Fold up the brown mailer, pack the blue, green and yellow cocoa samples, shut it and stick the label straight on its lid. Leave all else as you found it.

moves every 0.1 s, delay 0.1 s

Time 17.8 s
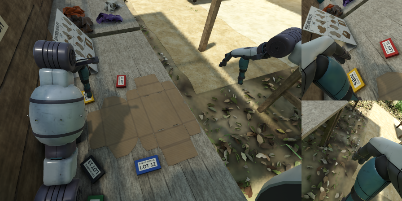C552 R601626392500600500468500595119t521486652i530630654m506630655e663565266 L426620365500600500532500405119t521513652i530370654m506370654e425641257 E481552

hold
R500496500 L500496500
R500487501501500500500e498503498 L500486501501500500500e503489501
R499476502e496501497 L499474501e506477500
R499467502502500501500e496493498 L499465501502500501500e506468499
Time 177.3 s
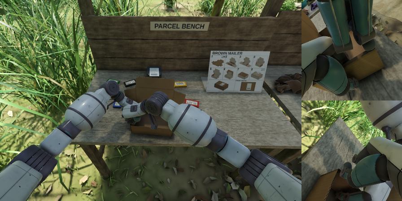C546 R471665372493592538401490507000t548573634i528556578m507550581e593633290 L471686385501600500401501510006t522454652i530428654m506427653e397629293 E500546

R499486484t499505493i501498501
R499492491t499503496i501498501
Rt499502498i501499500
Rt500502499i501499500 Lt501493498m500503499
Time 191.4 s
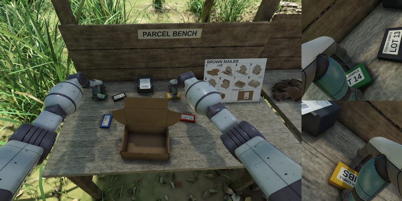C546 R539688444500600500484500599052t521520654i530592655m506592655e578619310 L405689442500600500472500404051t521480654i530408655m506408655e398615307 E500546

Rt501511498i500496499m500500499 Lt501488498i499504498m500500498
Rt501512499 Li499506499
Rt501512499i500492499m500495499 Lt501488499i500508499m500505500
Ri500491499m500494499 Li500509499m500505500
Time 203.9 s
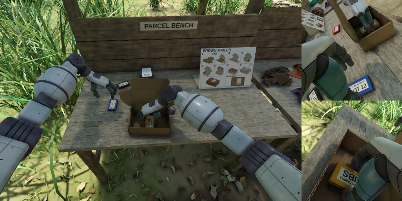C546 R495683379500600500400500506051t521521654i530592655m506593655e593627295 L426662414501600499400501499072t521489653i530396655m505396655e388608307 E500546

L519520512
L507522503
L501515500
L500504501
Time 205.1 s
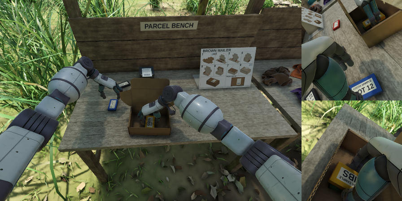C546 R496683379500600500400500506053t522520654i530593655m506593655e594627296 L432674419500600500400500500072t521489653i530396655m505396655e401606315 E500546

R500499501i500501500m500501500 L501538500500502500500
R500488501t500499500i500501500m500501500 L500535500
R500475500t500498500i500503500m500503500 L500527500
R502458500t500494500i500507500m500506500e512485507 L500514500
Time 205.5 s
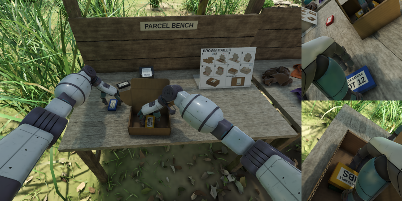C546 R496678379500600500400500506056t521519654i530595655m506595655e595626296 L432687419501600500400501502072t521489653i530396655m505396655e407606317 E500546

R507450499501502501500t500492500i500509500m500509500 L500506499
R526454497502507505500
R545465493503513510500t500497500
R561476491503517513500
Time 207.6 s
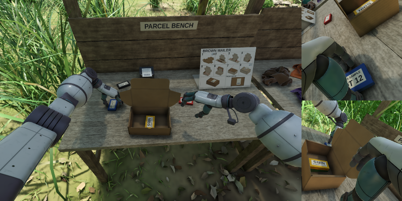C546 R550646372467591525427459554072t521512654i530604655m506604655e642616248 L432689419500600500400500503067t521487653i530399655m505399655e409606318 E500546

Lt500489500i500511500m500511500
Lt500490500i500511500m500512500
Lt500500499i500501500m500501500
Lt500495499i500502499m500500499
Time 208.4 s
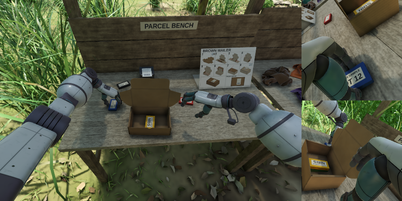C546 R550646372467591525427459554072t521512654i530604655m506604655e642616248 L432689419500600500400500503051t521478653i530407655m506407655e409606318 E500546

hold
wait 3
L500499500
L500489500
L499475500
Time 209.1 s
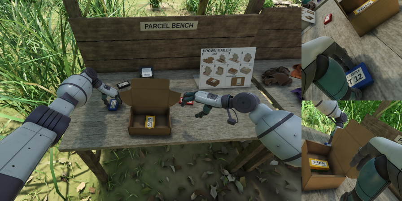C546 R550646372467591525427459554072t521512654i530604655m506604655e642616248 L432688419500600500400500503051t521479654i530408655m506408655e408606318 E500546

L499459500
L498449499
L488449495500499500500e471494490
L477456490
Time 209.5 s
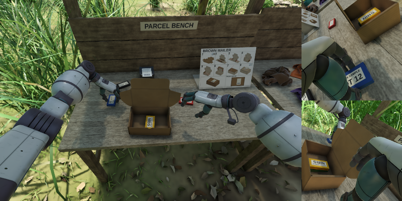C546 R550646372467591525427459554072t521512654i530604655m506604655e642616248 L432671419500600500400500503051t521479654i530408655m506408655e399606314 E500546

L480474471500499499500
L493490452500499499500
L504501438
L510499437499499499500
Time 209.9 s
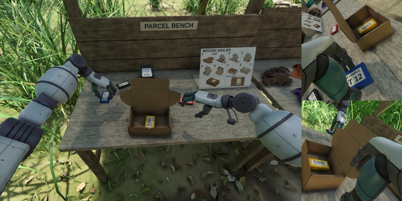C546 R550647372467591524427459554072t521512654i530604655m506604655e642616248 L427663406499600501400499501051t521479654i530408655m506408655e382614298 E500546

L522499442499499499500
L536501449499499499500e483517464
L550501464
L559500480499499499500
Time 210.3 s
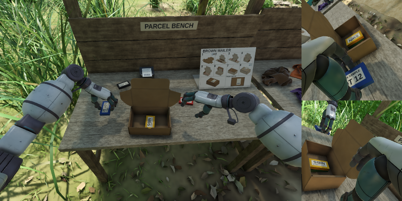C546 R550646372467591525427459554072t521512654i530604655m506604655e642616248 L437662384499600501400499499051t521479654i530408655m506408655e374621283 E500546

L565500491
L566500496
L566499497
L566498497
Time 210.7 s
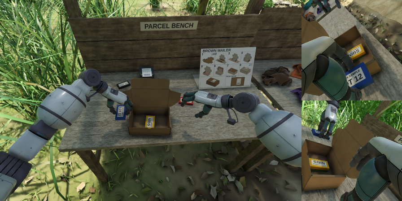C546 R550646372467591525427459554072t521512654i530604655m506604655e642616248 L462662379500600500400500499051t521479654i530408655m506408655e385626288 E500546

L565498497
L564499498
L555512498
L543526499
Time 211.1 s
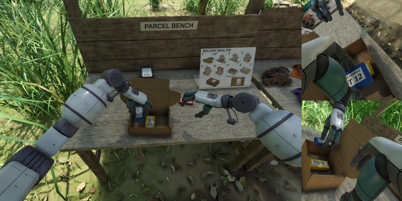C546 R550646372467591525427459554072t521512654i530604655m506604655e642616248 L488662378500600500400500499051t521479654i530408655m506408655e400629294 E500546

L524537499500499499500
L509537499
L499531500
L499524499
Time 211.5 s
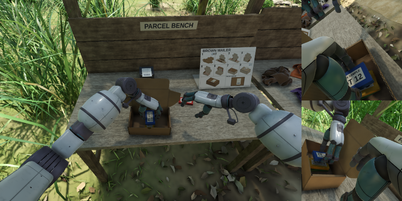C546 R549646372467591524427459554072t521512654i530604655m506604655e642616248 L497673378500600500400500498051t521479654i530408655m506408655e405633293 E500546

L500513500
L500505500
hold
hold
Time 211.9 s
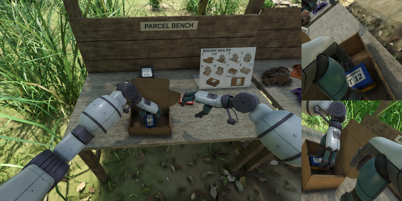C546 R550646372467591525427459554072t521512654i530604655m506604655e642616248 L497680378500600500400500498051t521479654i530408655m506408655e406635291 E500546

hold
R495491499498505499500t500502500i500499500m500497500 Lt501492499i500505499m500503499
R489481497496511497500t500506500i500495500m500493500 Lt500499500i500501500m500501500
R483468495495517496500t500509500i500492500m500490500e495505505 Lt500501500i500499500m500499500
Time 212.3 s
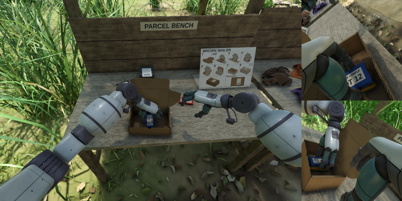C546 R548643371470592524430462560068t521513654i530602655m506601655e642615249 L497680378500600500400500498052t522480654i530408655m506408655e405635291 E500546

R479463494495521495500t500511500i500489500m500489500e484516509
R477458498494524495500t500510500i500489500m500489500e474523521 Lt500501500i500499500m500499500
R476454504494527495500t500510500i500489500m500494500 Li500499500m500499500
R476458514494528495500t500509500i500493500m500494500 L500502495502500500500t500504500i500496500m500495500
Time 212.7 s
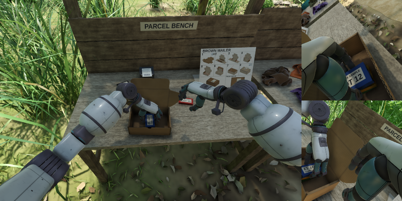C546 R540627371484596524451471582043t521525654i530589655m506588655e633622257 L497680378500600500400500498055t521482654i530406655m506406655e406635291 E500546

R476462525494528496500t500504500i500495500m500496500 L500503490503499500500t500507500i500492500m500492500
R476466537494528497500t500500499m500499499 L499503487505498500500t500509500i500490500m500490500
R475471545495527497500t500502500m500499500 L499502487505498500500t500509500i500489500m500489500
R470476548496523497500t500502500m500499500 L499503487505499500500t500510500i499489500m500489500
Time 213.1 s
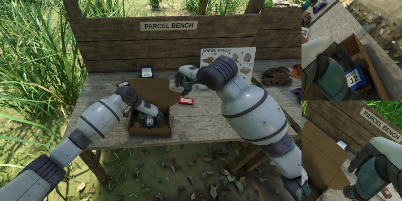C546 R533615381494598520481479596036t521529653i530585655m506585654e618627276 L497681374500600505400500496071t521489654i530398655m506398655e403637287 E500546

R463482545497518498500 L500505487504499500500t500510500i499489500m500489500
R456491536499511498500 L500509490503499500500t500506500
R452501526500505499500 L500513494
R463514516 L500515498
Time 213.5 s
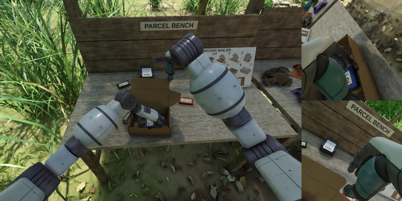C546 R516609398500599517503483598033t521531654i530584655m506584655e590623302 L497684370500599510400500495093t521499654i529385655m506385655e400639281 E500546

R479524508 L500514500
R493530503 L500513500
R498528500 L501511500
R500517500e504505493 L501510500
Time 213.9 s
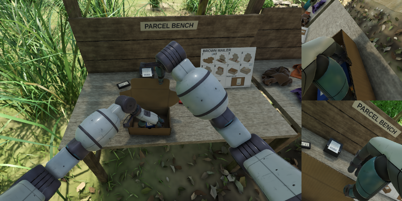C546 R510618401500598518503482598033t521531654i530584655m506584655e585627300 L497689370500599510400501495094t521500654i529386655m506385655e400640280 E500546

L500514500t500498500m500501500
L499515500t501493500i500502500m500502499
Lt501488501i501505500m500504499
Lt501487501i501506500
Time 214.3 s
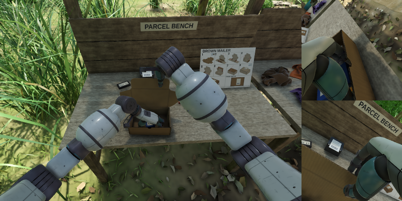C546 R510621401500598518503482598033t521531654i530584655m506584655e587628300 L497689371501599511400501495093t520500653i529386655m506387654e401641281 E500546

Lt501489501m500501500
L499514501500500500500t501491501i501504501
Lt501493501i501503501m500498501
Lt501494501i501502501
R500498504 Lt501495500m500498500
R500498505 Lt501496500i501501500
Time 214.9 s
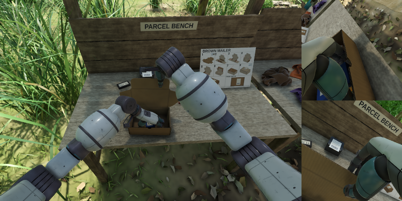C546 R510621401500598518503482598033t521531654i530584655m506584655e587628300 L497689370500599510400501495093t520500653i529386655m506387655e401641281 E500546

hold
Lt501497501i501500500
hold
hold
Rt500502500i500497500m500498500
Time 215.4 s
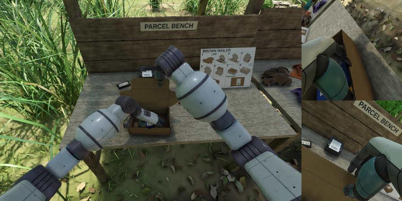C546 R510620401500598518503482598033t521531654i530584655m506584655e586627300 L497689370500599511400501495094t520501653i529386654m506386654e401641280 E500546

Rt500506500i500493500m500495500
Rm500495500
Rt500506500i500493500m500495500 L499515500
Rt500506500i500493500m500495500
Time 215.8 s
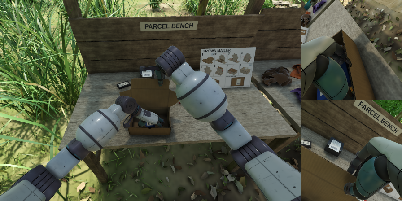C546 R510620401500598518503482598021t521537654i530577655m506579655e586627300 L497689370500599511400501495094t520501653i529386654m506386654e401641280 E500546

Rt500505500i500493500m500495500
Rt500505500i500492500m500495500
Rt500506500i500492500m500495500
Rt500506500i500493499m500495500
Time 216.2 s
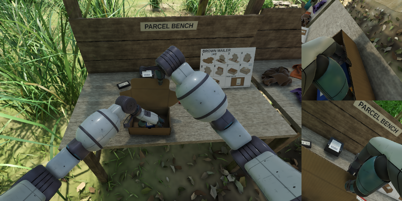C546 R510620401500598518503482598007t522543654i530569656m506573655e586627300 L497689370500599511400501495094t520501653i529386654m506386654e401641280 E500546

Rt500506500m500494500
Rt500501500m500494500
Rt500501499m500494499
Rt500509497i500492498m500499499
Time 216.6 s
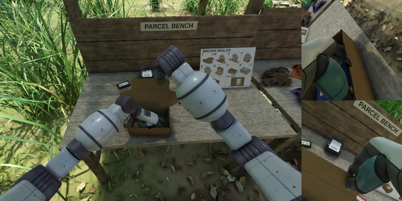C546 R510620401500598518503482598001t522546654i530566655m506567655e586627300 L497689370500599511400501495094t520501653i529386654m506386654e401641280 E500546

Rt501518494i499488496m500498498
Rt502525491i499484494m500496497
hold
Ri499483493m500495497
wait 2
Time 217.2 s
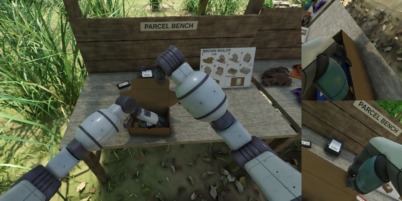C546 R510620401500598518503482598000t521548653i530565655m505567654e586627300 L497689370500599511400501495094t520501653i529386654m506386654e401641280 E500546

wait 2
R500501500503500499500
R500501496507500499500
R500502490511500500500
R500503486514500500500
R500505483516500500500
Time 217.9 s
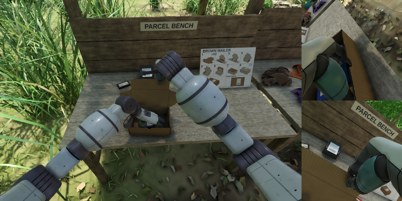C546 R510620399500596528503472596000t521548653i530565655m505567654e590631294 L497689370500599511400501495094t521501653i530386654m506386654e401641280 E500546

R500508481517500499500
R500511482518500499500
R500515484519500499500e517517462
R500519486519500499500e516517460
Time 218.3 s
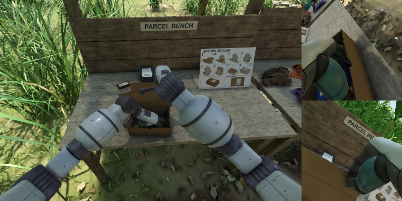C546 R510621392501586551503449586000t521548653i530566656m505567654e596638281 L497689371500599511400501495094t520501653i529386654m506386654e401641281 E500546

R501522488519500499500e513518459
R501526490519500499500e508519458
R500530493519500499500e505519458
R501532498519500499500e501516462
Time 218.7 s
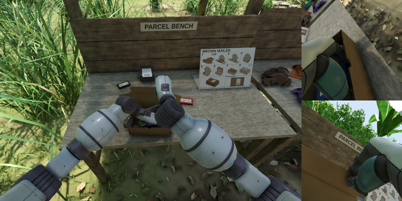C546 R510625387502569573502427569000t521550652i530567656m505569654e599645266 L497689371500599511400501495094t519500653i528386654m506386654e401641281 E500546

R501530502517500499500
R501526504513500499500
R500523505507500499500
R500517506503500500500
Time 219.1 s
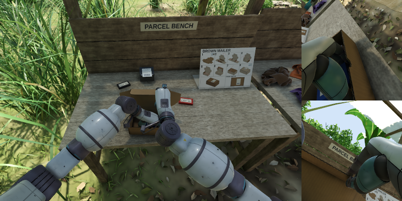C546 R510632386502551586502414551000t521548653i530567656m505568654e598649255 L497689371500599511400501495094t520500653i529386654m506386654e401641281 E500546

hold
hold
hold
R501504506489501500500t501513496i500490497m501497499
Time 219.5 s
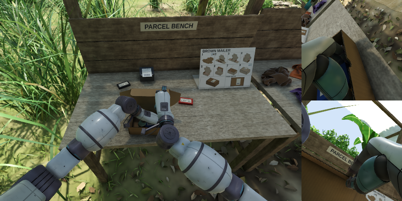C546 R510634386502547588502412547000t521548653i530567656m505568654e598650255 L497689371500599511400501495094t520501653i529386654m506386654e401641281 E500546

R501498507481501500500t500501500i500499500m500499500
R501491509478500500500t500500499i500501500m499500500e503489529
R500489510479499500500t500500499m500501500e502486533
R501486512482500500500t500501499i500501499e499486534
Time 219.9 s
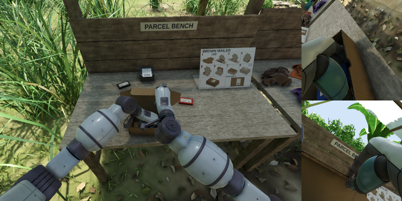C546 R510631387502564577502423564003t521545654i530569656m505569654e599646263 L497689370500599511400501495094t520500653i529386654m506386654e401641281 E500546

R500485512484500500500t500500499m500502500
R500488511487500500500t500496500i500504499m500505500
R500489509490500500500t500493500i499510499m500509500
R500489502494500500500t500490500i499515498m500511500
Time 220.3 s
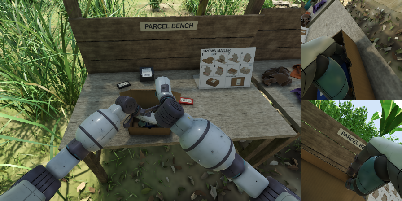C546 R510626389502577564502436577005t522545653i530570656m505571654e597643272 L497689370500599511400501495094t520501653i529386654m506386654e401641280 E500546

R500487494t500490500i500512499m500512500
R500486489498500500500i500506500m500507501
R500486489498500500500
R499486489498500500500m500499500e501496506
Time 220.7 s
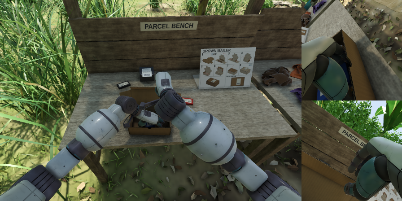C546 R510621387502580560502440580030t521534653i530584654m505584654e597641275 L497689370500599511400501495094t521501653i530386654m506386654e401641280 E500546

R500488490498500500500i500499500
R500493495
R500499499
hold
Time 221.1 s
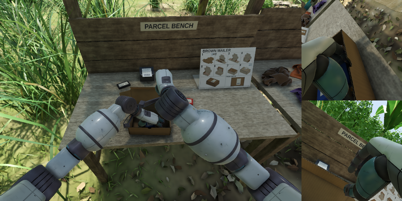C546 R509615382501581558502442581030t521533653i530583654m505583654e597640277 L497689370500599511400501495094t521501653i529386654m506386654e401641280 E500546

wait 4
R500504502
R500505502
R500505502
hold
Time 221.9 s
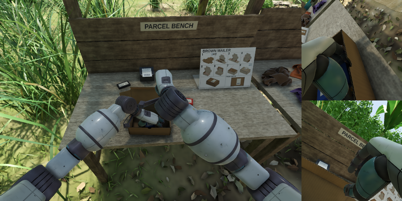C546 R509616382502581558502442581030t521533653i530583654m505583654e597640276 L497689370500599511400501495094t521501653i529386654m506386654e401641280 E500546

hold
R502503502499499500500
R514507502497494500500t500503500i500497500m500497500
R529512501495488499500t500505500i500495500m500496500
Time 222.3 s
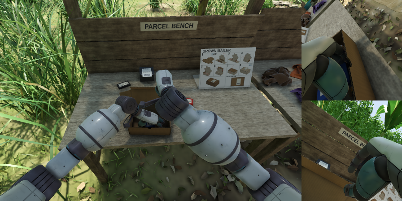C546 R510616382501582557501443582030t521533653i530583654m505583654e597640276 L497689370500599511400501495094t521501653i529386654m506386654e401641280 E500546

R546517500493480498500m500496500e564477467
R556520499492475498500t500504500i500495500m500496500e567475457
R556520500492473499500t500504500i500495500m500496500e560473457
R551520502492474500500t500504500i500495500m500496500e552469467
